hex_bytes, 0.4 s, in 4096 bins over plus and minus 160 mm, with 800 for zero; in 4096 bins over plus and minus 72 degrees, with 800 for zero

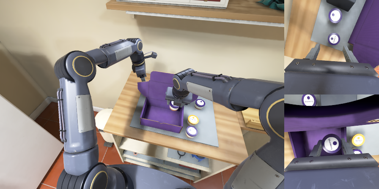R 170 528 399, 6 97 25, 97 0 -24, 56. L 16 519 574, 26 97 0, 2 0 -100, 70. Base. Camera 662, 0 75 66, 100 0 0

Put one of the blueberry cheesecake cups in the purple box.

80080080080080080084A8B288D9C58008008005D1800800800
